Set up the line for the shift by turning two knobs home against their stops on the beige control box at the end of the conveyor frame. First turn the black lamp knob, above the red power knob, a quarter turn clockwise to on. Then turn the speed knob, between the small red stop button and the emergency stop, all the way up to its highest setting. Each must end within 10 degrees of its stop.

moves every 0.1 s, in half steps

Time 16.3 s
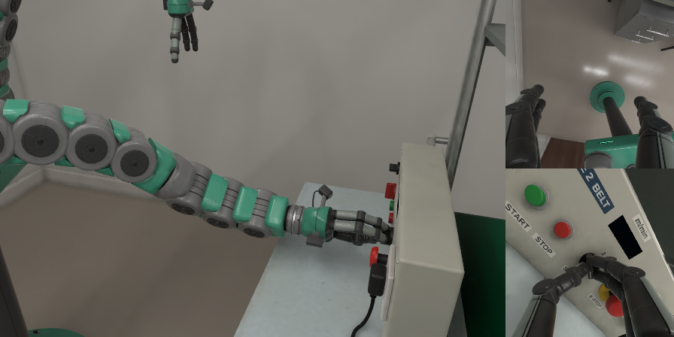C526 R565617418595500468481421442002t500491645i512509646m488510646e449580429 L460555535500600500485500401126t500575645i512426647m488426647e398471533

R498498501581498472500e496502495 L500500500
R498498501579500473500e497498499
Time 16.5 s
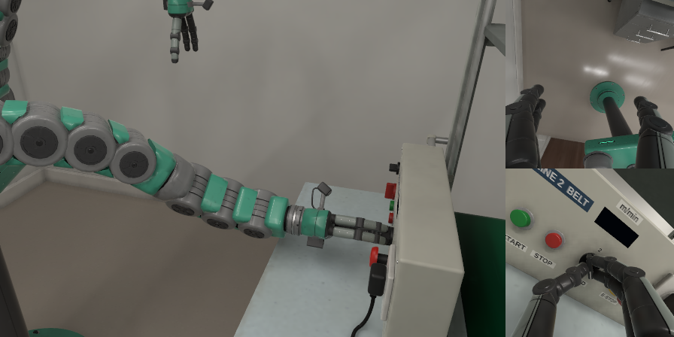C526 R565617418595500469474443422002t500491645i512509646m488510646e448580428 L460555535500600500485500401126t500575645i512426647m488426647e398471533

R500498500578500475500e501494504
R498498501574500476500e501496502 L500500500
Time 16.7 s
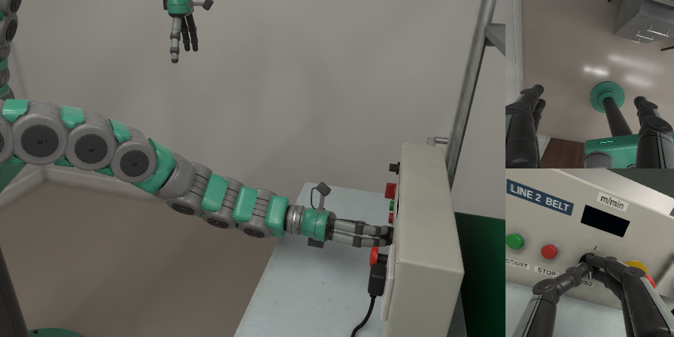C526 R565617418595500469470470409002t500491645i512509646m488510646e449580429 L460555535500600500485500401126t500575645i512426647m488426647e398471533

R498498501560500479500e497500499
R500498500545500484500e499502498
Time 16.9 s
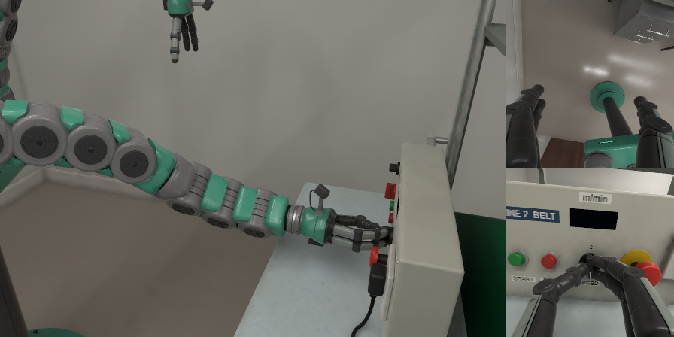C526 R565617418595500468469492405002t500491645i512509646m488510646e448580429 L460555535500600500485500401126t500575645i512426647m488426647e398471533

R498500501534500488500e501496502
R497500499523500492500e500498500
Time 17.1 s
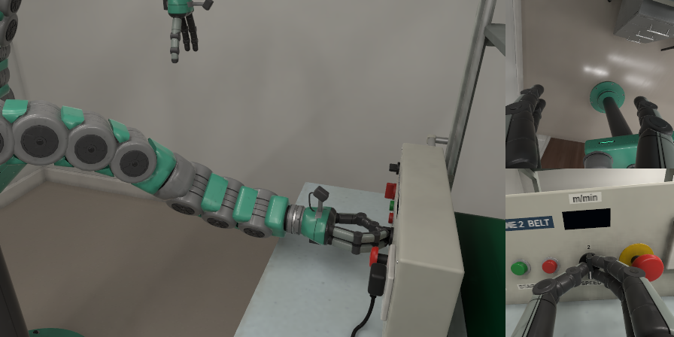C526 R565617418595500468468504405002t500491645i512509646m488510646e449580429 L460555535500600500485500401126t500575645i512426647m488426647e398471533

R498500501511500496500
hold
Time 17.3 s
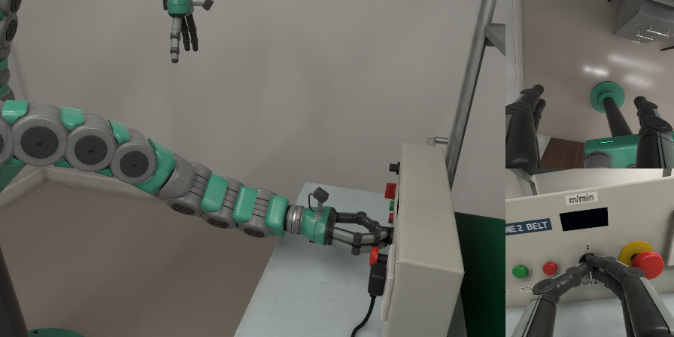C526 R565617418595500468468507405002t500491645i512509646m488510646e448580429 L460555535500600500485500401126t500575645i512426647m488426647e398471533

hold
Rt500514493i500489495m500489495
R494500502t500501500i500499500m500499500
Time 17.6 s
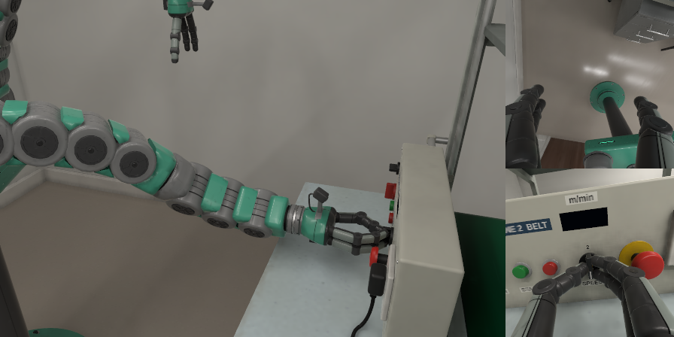C526 R565617418595500468468507405002t500490645i512509646m488511646e448580429 L460555535500600500485500401126t500575645i512426647m488426647e398471533

R483500506t500499500i500501500m500501500e493484515
R468500511t500499500i500502500m500501500e488468534
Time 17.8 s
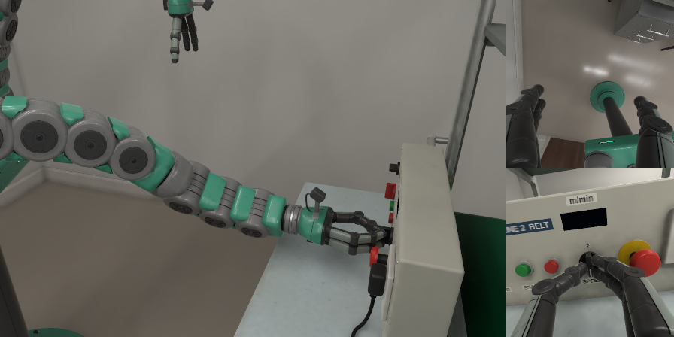C526 R562617419595500469469507405005t500489646i512510647m488512647e448579430 L460555535500600500485500401126t500575645i512426647m488426647e398471533

R451498517t500499499i500502499m500502499e479456556
R438494523t500494500i500506500m500506500e474450577
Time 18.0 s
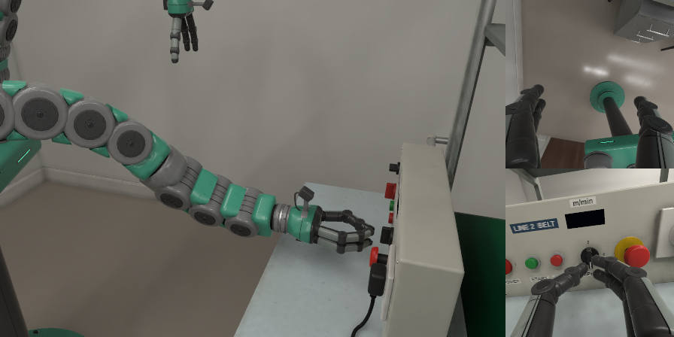C526 R556618421595500469469507405006t500488645i512511646m488512646e446575435 L460555535500600500485500401126t500575645i512426647m488426647e398471533

R424486526t500488500i500511500m500511500e466444598
R417484529t500484500i500516500m500515500e461446609
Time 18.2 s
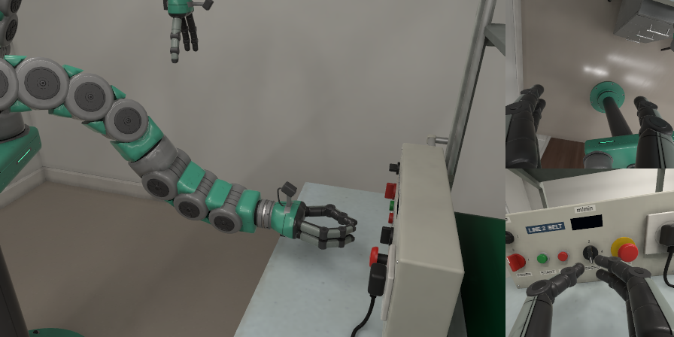C526 R548616424595500470470507405019t500481646i512517646m488518646e442569444 L459554535500600500485500401126t500575645i512426647m488426647e398471533

R421480527t500487500i500513500e459454603
R433478525m500507500e465464588
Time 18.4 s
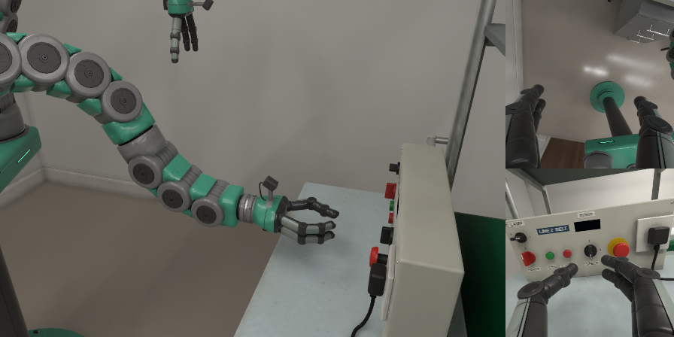C526 R539614426595500470470507405036t500473646i512526646m488526646e437564454 L460555535500600500485500401126t500575645i512426647m488426647e398471533

R450480520e476472565
R467486514e483482544 L500500500
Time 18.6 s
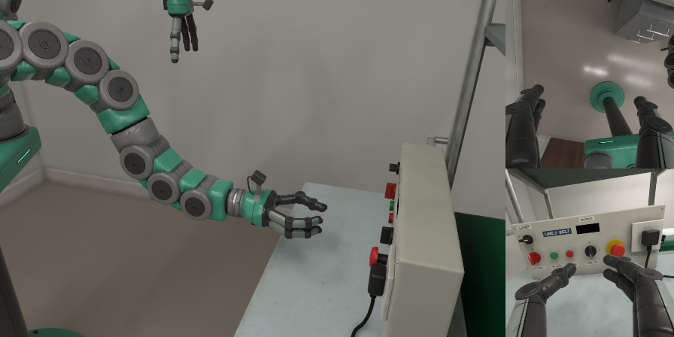C526 R535612428595500470470507405039t500471646i512528646m488527646e434561461 L460555535500600500485500401126t500575645i512426647m488426647e398471533

R482494508e491492524
hold
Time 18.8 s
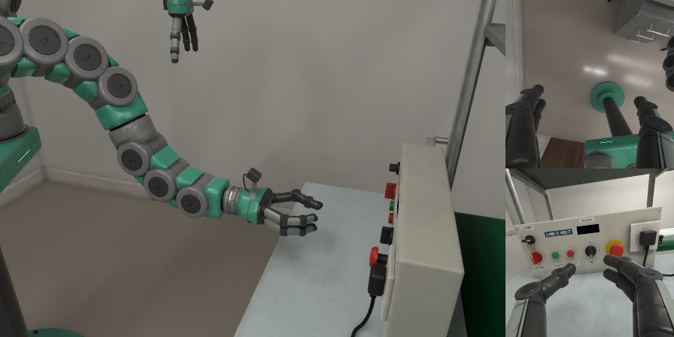C526 R533612429595500469469507405039t500471646i512528646m488527646e432560464 L460555535500600500485500401126t500575645i512426647m488426647e398471533

hold
R500498500
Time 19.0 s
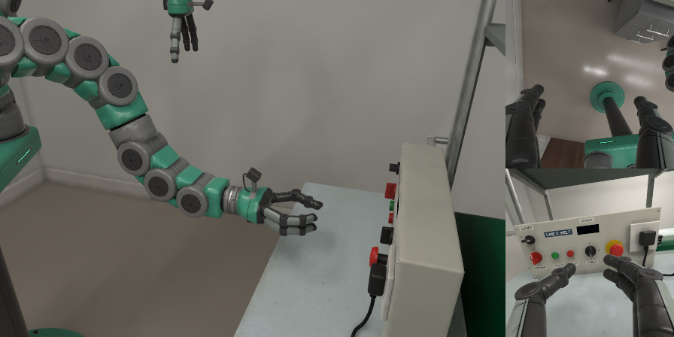C526 R533612429595500469469507405039t500471646i512528646m488527646e432560464 L460555535500600500485500401126t500575645i512426647m488426647e398471533

hold
hold
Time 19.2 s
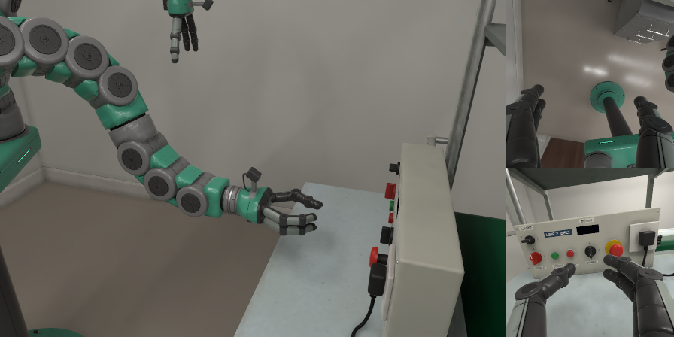C526 R533612429595500468469507405039t500471646i512528646m488527646e432560464 L460555535500600500485500401126t500575645i512426647m488426647e398471533

hold
hold
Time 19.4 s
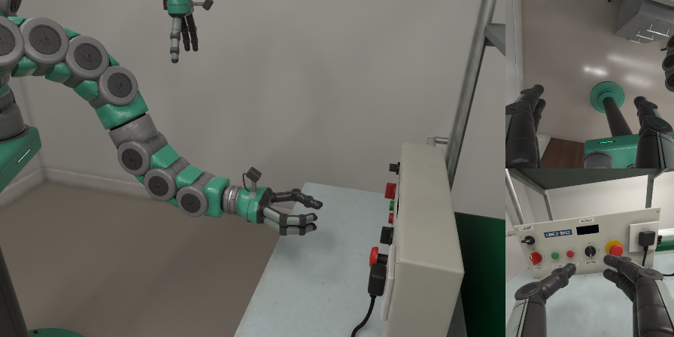C526 R533612429595500468469507405039t500471646i512528646m488527646e432560464 L460555535500600500485500401126t500575645i512426647m488426647e398471533

hold
hold
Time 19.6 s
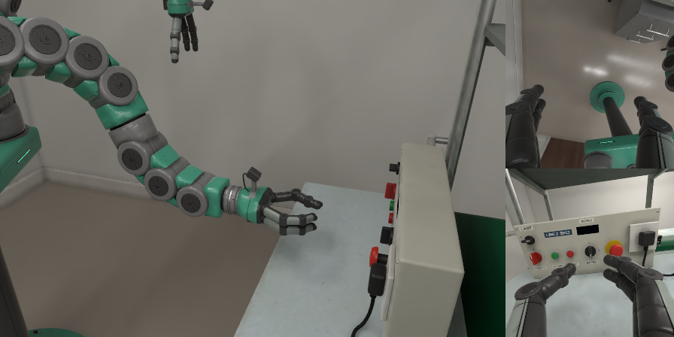C526 R533612429595500468469507405039t500471646i512528646m488527646e432560464 L460555535500600500485500401126t500575645i512426647m488426647e398471533

hold
hold
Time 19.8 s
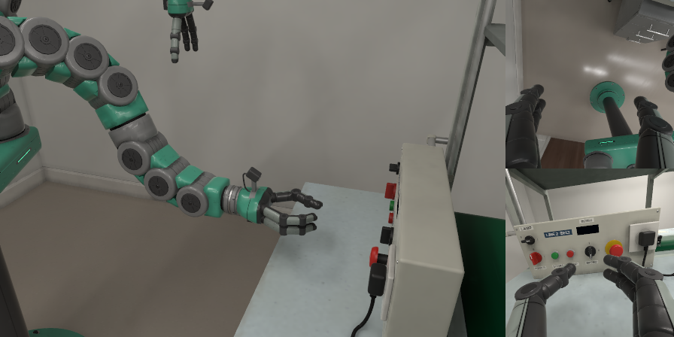C526 R533612429595500468469507405039t500471646i512528646m488527646e432560464 L460555535500600500485500401126t500575645i512426647m488426647e398471533

done
